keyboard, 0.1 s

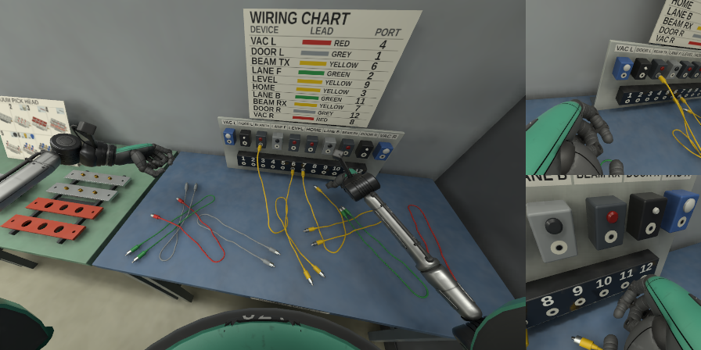R 265 498 446, -32 84 44, 80 0 60, 11, tips 17 29 106, 17 66 108, 6 43 74, -10 40 66, -21 39 59. L -290 379 392, 73 65 -21, -24 -5 -97, 11, tips 17 -28 106, 17 -66 108, 6 -43 74, -10 -40 66, -22 -39 60. Base. Head 0 45. Camera 595, 0 72 70, 100 0 0

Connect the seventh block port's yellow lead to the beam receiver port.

R> a1 f15 w2
